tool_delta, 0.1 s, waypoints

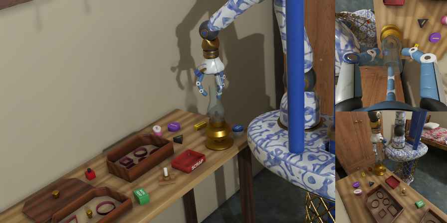R 87 745 1669, 0 100 1, -33 -1 94, 56, tips 0 -36 146, 31 18 147, -31 18 147. Base. Camera 978, -6 43 90, 99 13 0

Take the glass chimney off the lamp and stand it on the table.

R500500499500500500493t500504500i497498500m503498500 B500500500
